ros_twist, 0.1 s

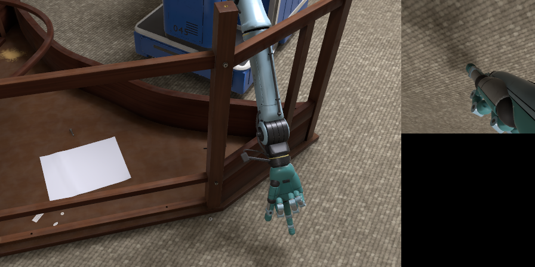R 923 690 192, 81 58 -11, -24 15 -96, 0, tips 66 124 88, 24 50 75, 5 183 121, -12 45 70, -28 44 65. Camera 1666 824 1287, -60 -34 -72, -51 86 2

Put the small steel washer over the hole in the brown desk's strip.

twist: {linear: {x: 0.029, y: -0.082, z: -0.077}, angular: {x: -0.63, y: 0.19, z: 0.08}}
gripper: {position: 0.000}
thumb: {thumb_x: 0.000, thumb_y: 0.000, thumb_z: 0.000}
index: {index_x: 0.000, index_y: 0.000, index_z: 0.000}
middle: {middle_x: 0.000, middle_y: 0.000, middle_z: 0.000}
ring: {ring_x: 0.000, ring_y: 0.000, ring_z: 0.000}
little: {little_x: 0.000, little_y: 0.000, little_z: 0.000}
